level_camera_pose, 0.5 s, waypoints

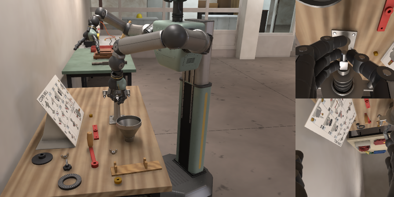R -389 298 1669, -9 66 -75, 99 1 -11, 126, tips 0 -75 145, 23 74 147, 0 74 147, -23 74 147. L -158 501 1287, -5 94 34, -99 -1 -14, 5, tips 0 11 144, 23 -6 144, 0 -12 146, -23 -12 146. Base. Camera 696, 0 36 93, 100 -1 0
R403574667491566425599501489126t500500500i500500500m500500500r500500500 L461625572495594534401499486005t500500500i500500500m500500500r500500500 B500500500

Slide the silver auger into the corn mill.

L460623576495594534401499486000t500492497m500507498r500509497
